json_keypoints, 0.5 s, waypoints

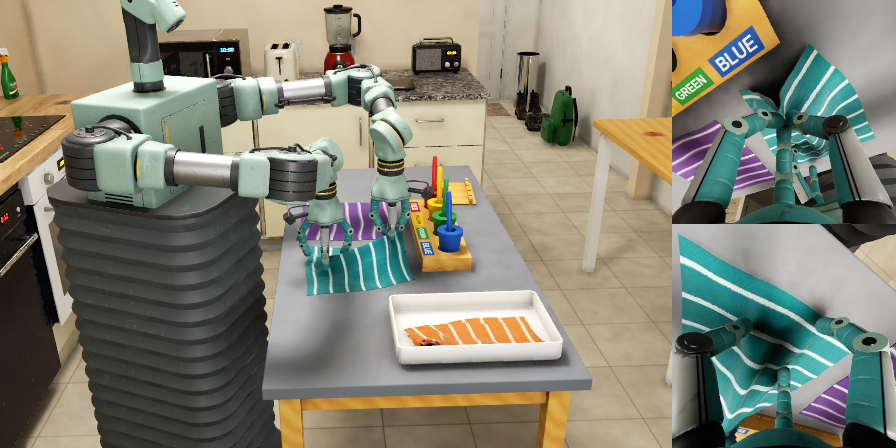R 343 154 32, 0 0 -100, -38 92 0, 80, tips 0 -48 147, 42 24 146, -42 24 146. L 485 205 85, 0 0 -100, 38 -92 0, 0, tips 0 10 144, 5 -4 141, -6 -3 142. Base. Camera 907 -1142 739, -35 84 -41, 93 37 -3
{"right": {"points": [343.1, 154.1, 151.6, 361.9, 107.6, 31.7, 323.8, 200.0, 31.5], "thumb": [0.0, -47.9, 146.7], "index": [41.6, 24.0, 146.3], "middle": [-41.6, 24.1, 146.5]}, "left": {"points": [484.7, 205.6, 204.6, 488.8, 196.2, 84.6, 481.2, 214.7, 84.5], "thumb": [0.0, 9.6, 143.9], "index": [5.2, -4.0, 141.4], "middle": [-5.8, -3.4, 142.2]}, "base": [0.0, 0.0, 0.000]}

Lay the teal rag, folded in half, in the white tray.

{"right": {"points": [345.6, 155.2, 135.2, 364.9, 108.8, 15.3, 326.7, 201.4, 15.2], "thumb": [0.0, -47.7, 146.8], "index": [41.6, 24.6, 146.4], "middle": [-42.2, 24.3, 146.7]}, "left": {"points": [484.7, 205.6, 204.6, 493.5, 184.7, 84.7, 476.5, 226.1, 84.5], "thumb": [0.0, -14.4, 127.5], "index": [-19.8, 11.8, 118.4], "middle": [21.1, 11.6, 117.9]}, "base": [0.1, 0.0, 0.000]}
